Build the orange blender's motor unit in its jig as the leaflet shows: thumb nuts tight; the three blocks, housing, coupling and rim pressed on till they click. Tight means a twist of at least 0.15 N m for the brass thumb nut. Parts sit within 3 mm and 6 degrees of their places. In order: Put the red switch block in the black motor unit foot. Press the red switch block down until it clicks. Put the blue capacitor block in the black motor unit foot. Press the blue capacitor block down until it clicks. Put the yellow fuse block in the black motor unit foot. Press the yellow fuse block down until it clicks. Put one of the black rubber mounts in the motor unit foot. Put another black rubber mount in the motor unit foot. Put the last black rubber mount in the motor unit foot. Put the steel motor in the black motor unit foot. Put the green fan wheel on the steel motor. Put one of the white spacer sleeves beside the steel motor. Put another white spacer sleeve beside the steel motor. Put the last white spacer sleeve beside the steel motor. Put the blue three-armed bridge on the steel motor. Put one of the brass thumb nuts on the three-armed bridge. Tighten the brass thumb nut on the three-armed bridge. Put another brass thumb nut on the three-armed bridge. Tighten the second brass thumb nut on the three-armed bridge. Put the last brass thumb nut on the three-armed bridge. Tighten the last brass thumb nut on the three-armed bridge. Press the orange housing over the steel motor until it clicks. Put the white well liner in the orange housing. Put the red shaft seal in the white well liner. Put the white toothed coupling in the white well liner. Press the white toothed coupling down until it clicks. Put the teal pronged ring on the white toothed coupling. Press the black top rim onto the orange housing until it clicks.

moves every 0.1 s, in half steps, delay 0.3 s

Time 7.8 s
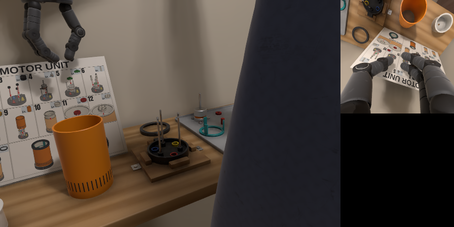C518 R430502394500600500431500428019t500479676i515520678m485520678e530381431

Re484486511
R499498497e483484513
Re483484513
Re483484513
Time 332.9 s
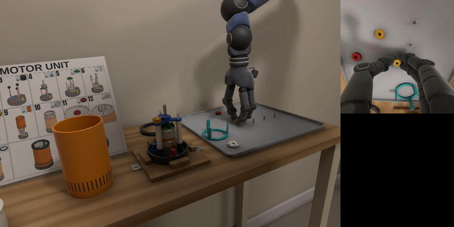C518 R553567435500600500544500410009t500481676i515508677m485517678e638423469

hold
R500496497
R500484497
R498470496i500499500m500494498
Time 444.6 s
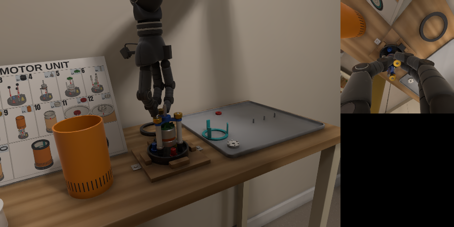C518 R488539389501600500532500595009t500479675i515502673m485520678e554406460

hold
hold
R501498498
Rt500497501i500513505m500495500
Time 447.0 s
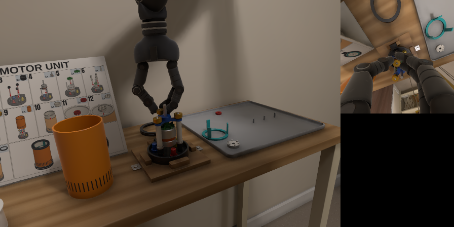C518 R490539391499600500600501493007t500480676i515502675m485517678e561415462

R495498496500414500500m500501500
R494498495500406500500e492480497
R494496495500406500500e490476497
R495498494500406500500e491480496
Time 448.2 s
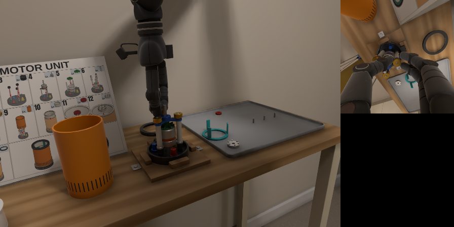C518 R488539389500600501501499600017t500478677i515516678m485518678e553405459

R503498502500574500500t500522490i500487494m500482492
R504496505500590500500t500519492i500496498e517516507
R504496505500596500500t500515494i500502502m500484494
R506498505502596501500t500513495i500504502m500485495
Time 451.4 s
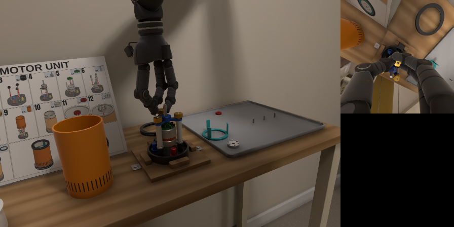C518 R488539390499600500565500576000t500485674i515496671m485518678e556408461

R510502497501586498500t500507498i500505503m500488496e512522504
R510500497501566498500t500504499i500502501m500494498e509520501
R507500497501536498500t500501499i500498499m500501500e504508501
R504502495500508500500t500500499i500498498m500502500
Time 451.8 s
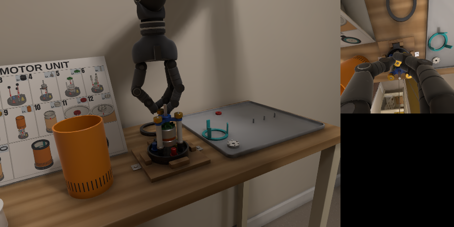C518 R489539391499600500599501516002t500484675i515499672m485518678e559412462

R502500497500486500500t500499499i500500499m500504500
R500500497501460498500t500499499i500502499m500504500
R496500495501430498500i500503500m500502500
R495498494500412500500i500502500
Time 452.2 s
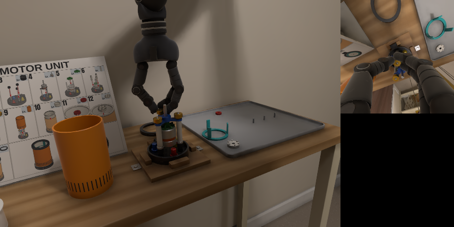C518 R490539391499600500600501495005t500481676i515499672m485519678e560414462

R495496494498406499500
R496496495498404499500e490474497
R497498493500406500500
R497498493500406500500
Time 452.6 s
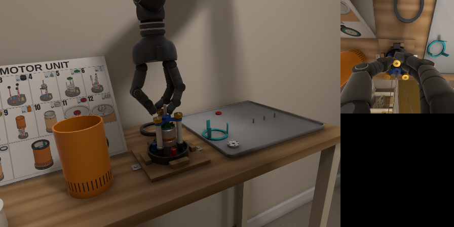C518 R489539391500600500588500548010t500480675i515501672m485521678e558413461

R499498492500410500500t500502499
R499498492500418500500e494480498
R499496494500444500500
R500496497500474500500t500502500
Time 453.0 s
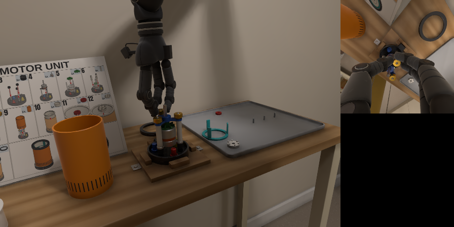C518 R488539390500600500533500594010t500479675i515502672m485521678e555408460

R502498497498492499500
hold
hold
R500498497t500502499
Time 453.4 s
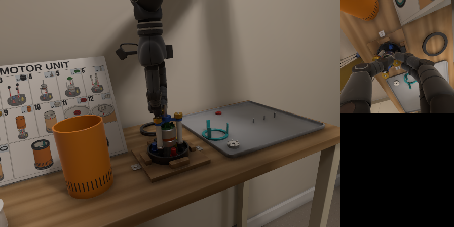C518 R488539389500600501499499600009t500480675i515502672m485521678e553404459

hold
R501500498
Rt500497502i500513506m500495500
Rt500496502
Ri500511505m500494500
Rt500506498i500498500m500496498
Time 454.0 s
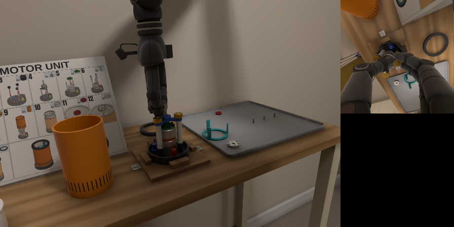C518 R488539389500600500499500600009t500481675i515502672m485521678e553405459

Rt500516494i500487495m500489495
Rt500520491i500484493m500487493
R500498497502504501500t500512495i500492497m500491496
R500498500502516501500t500513495i500496499m500487495
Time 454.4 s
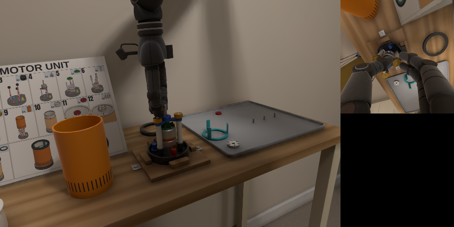C518 R488539389500600500499500600014t500478676i515513678m485516678e553405459

R502496501500538500500t500514494i500497499m500485494
R502496504500568500500t500517493i500495498m500483493
R502498504500588500500t500519492i500495498m500482493e514518508
R503498502502594501500m500481493
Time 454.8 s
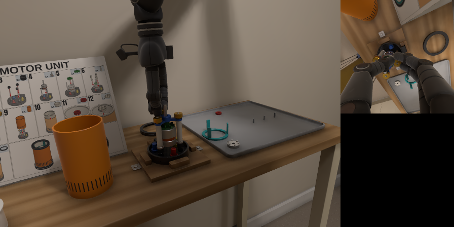C518 R488539389500600500504500600004t500482675i515500673m485517677e553405459

R505498504503596500500t500517493m500482493
R506498502501596498500t500514494i500499500m500484494
R507498500500596500500t500512495i500501501m500487495e518522506
R508498499502592501500t500510496i500503501m500488496
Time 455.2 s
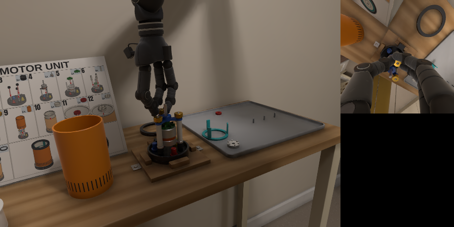C518 R488539390500600500560500580001t500484675i515497672m485517677e556409461

R508498499502584501500t500509497
R507498497500560500500t500504498i500501500m500495498
R505498496501530498500t500500499i500499500m500501500
R501500496501502498500t500499499i500500499m500502500
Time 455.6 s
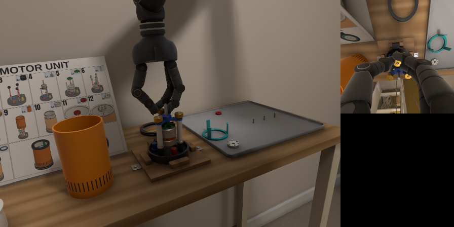C518 R489539391500600500596500528002t500483675i515497673m485517678e559413462

R498498496500482500500t500499499i500502500m500504500
R498498496500454500500e500486503
R496498495500426500500
R495496494500410500500m500499500
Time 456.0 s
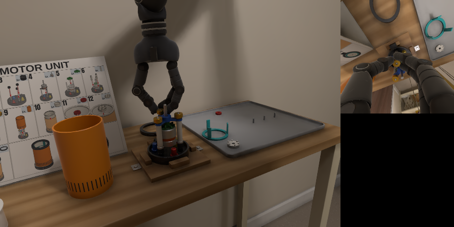C518 R490539391500600500600500494006t500480676i515499673m485517677e560415462

R495496494500406500500t500501500
R495498494500406500500e491478499
R496498495500406500500e490478497
R496496495500408500500t500501500
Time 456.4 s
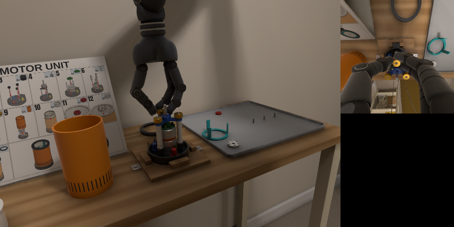C518 R489539391500600500590500544010t500479675i515501673m485520677e558412461

R499498492498412499500
R499498492498422499500t500498501i500514505m500497501e492480497
R499496494500450500500t500497501
R500496497500480500500t500498501m500501500
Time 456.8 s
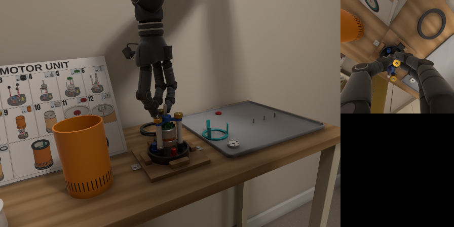C518 R488539390500600501539499592009t500479675i515501673m485519677e555408460

R500498497500504500500t500508498i500495499m500496498
R501498498500526500500t500519493i500483494m500487494
R502498501500556500500t500529486i500475489m500478490
R502498504502582501500t500525487
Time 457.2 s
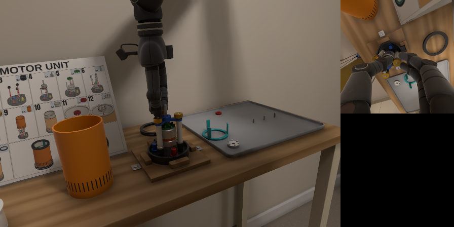C518 R488539389500600500500500600016t500477676i515513677m485517678e553404459

R505498504502592501500t500524488i500490495m500478490
R505498504500594500500t500520491i500496499m500479492e520518510
R508498503500596500500t500517492i500498500m500481492
R509496501503596500500t500516493i500499500m500482493
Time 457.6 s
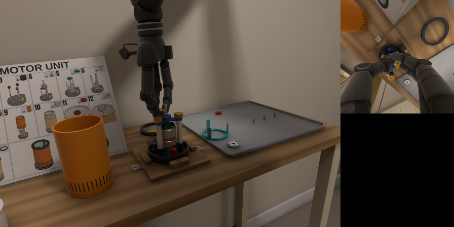C518 R488539389500600500538500592000t500484674i515495670m485517677e555408460

R507498500503594500500t500514494i500500501m500484494
R507498497500588500500t500513495i500501501m500486495e515520503
R508498496500572500500t500508497m500491497
R507500497501542498500t500502499i500499499m500498499
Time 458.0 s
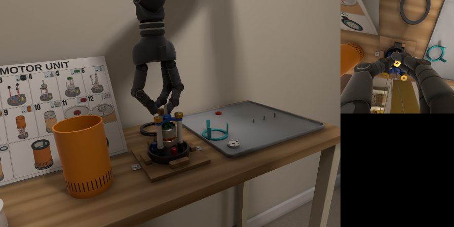C518 R489539391500600500590500544000t500483675i515495671m485517677e558412462

R504500498501512498500t500499500i500500499m500501500
R501500496502490501500t500499499i500502499m500503500
R499498494500466500500t500499499i500503500m500503500
R496498495500436500500
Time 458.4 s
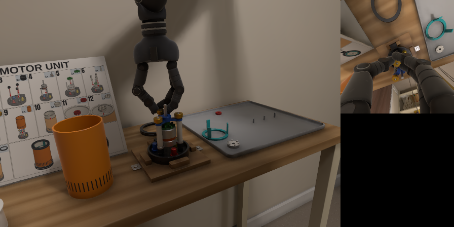C518 R490539391500600500600500493002t500481675i515496672m485517677e560415462

R495498496500414500500m500499500e491482499
R495498496500406500500
R495496494500406500500i500501500
R496496492500406500500e490478497
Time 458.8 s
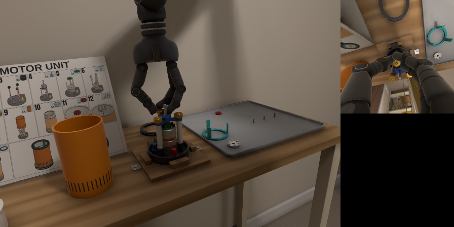C518 R490539391500600500598500520007t500479675i515498671m485519677e559414462

R496498492498406499500
R496496492498410499500t500502500
R500498493500416500500t500498502i500506503m500501501
R499498494500438500500t500503500i500507505m500496499e497486498
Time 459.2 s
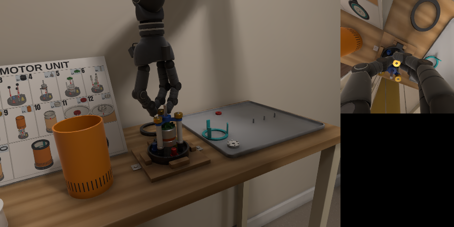C518 R489539390500600501560500580007t500479675i515498671m485518677e556409461

R499498494500468500500t500516494i500497500m500487495
R501496496500496500500t500529486i500484493m500477490
R500494500500516500500t500527486i500482491m500477490
R502496501500544500500t500523489i500489495m500476490
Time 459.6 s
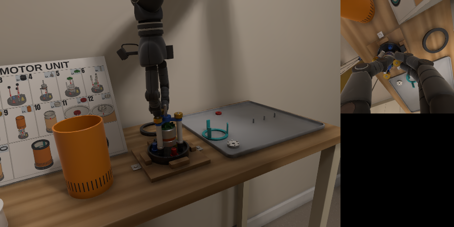C518 R488539389500600501504499600010t500478676i515503674m485518678e553405459

R502496504500574500500t500519492i500495498m500479492
R502498504500590500500t500514494i500498499m500483493e519518508
R503498502502594501500t500512495i500499500m500484494
R506498502502594501500t500509497i500502501m500487496
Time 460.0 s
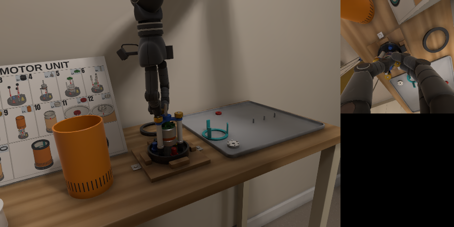C518 R488539389500600500509500600000t500484674i515494671m485517677e554406460

R507498500500594500500t500507497i500503501m500489496
R507498500501594498500t500506498i500504502m500490497e515520506
R508498499501588498500t500505498i500504502m500492497
R507498497502580501500t500504499m500493498
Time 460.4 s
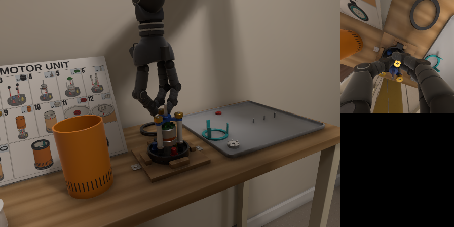C518 R489539390500600500576500564001t500483675i515496673m485517678e557411461

R507498497502554501500t500502499i500499499m500497499
R505498496501522498500t500500499m500501500
R501498496501496498500t500499500i500500499m500502500e497494500
R498498496500478500500t500498500i500502500m500504500e498494499
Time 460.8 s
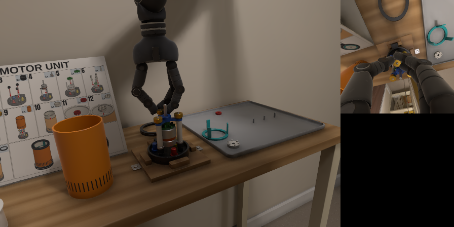C518 R490539391499600500600501502004t500481676i515500675m485517678e560415462

R496498495500448500500t500499500i500503500m500504500
R495498496500420500500
R495498496500408500500t500500499m500499500
R494496495500406500500t500500499m500499500e490474497
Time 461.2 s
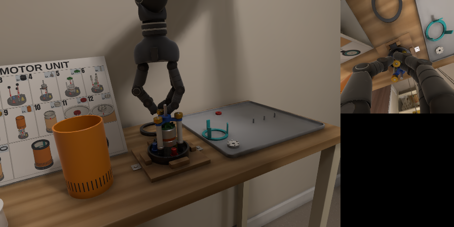C518 R490539391500600500600500500007t500479676i515499673m485518678e560415462

R493496493498406499500
R497496490498406499500
R496496492500408500500
R499500492500412500500t500501501i500513503
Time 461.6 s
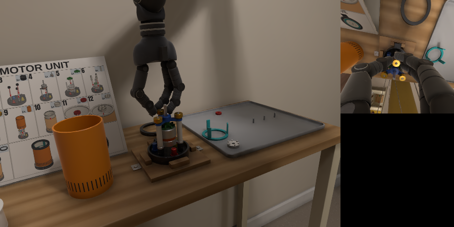C518 R489539391500600501579500562010t500478675i515501673m485520678e557411461

R499498494500426500500i500516503e494482498
R499496494500456500500i500515503
R499498494500482500500t500501501
R502500497i500504501
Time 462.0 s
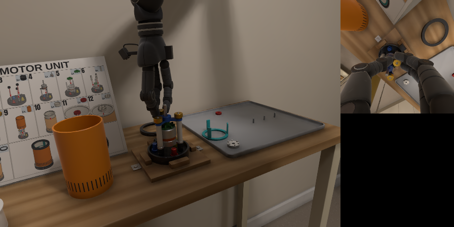C518 R488539389500600501519499598011t500478675i515504674m485520678e554407460

Ri500502501
R501498498
R500498497500500500500
hold
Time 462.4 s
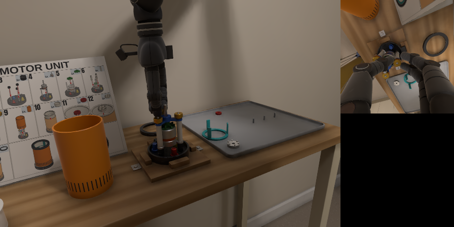C518 R488539389500600500498500600017t500479676i515518677m485520678e553405459

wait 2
Ri500496500m500496500
R500500497
Rt500501499i500501500m500501500
R501498496t500511496i500495498m500495498
Rt500519492i500489495m500488495
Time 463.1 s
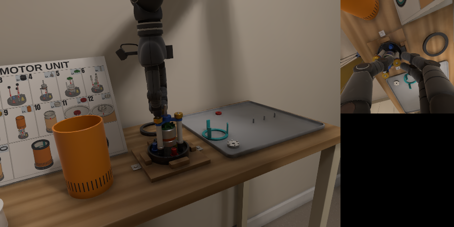C518 R488539389500600500499500600017t500479677i515519678m485519678e553405459

Rt500524489i500484493m500483493
R500496500500504500500t500523489i500486494m500480492
R500496500500514500500t500524488i500490496m500477490
R500496503500532500500t500523488
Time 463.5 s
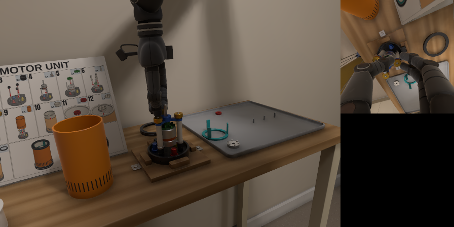C518 R488539389500600500499500600012t500482676i515515677m485518678e553405459

R500498503502560501500t500523489i500496499m500474489
R502498504502584501500t500520491i500500501m500478491
R503498502500594500500t500517492i500501501m500480492
R506498502500596500500t500514494i500504502m500483494
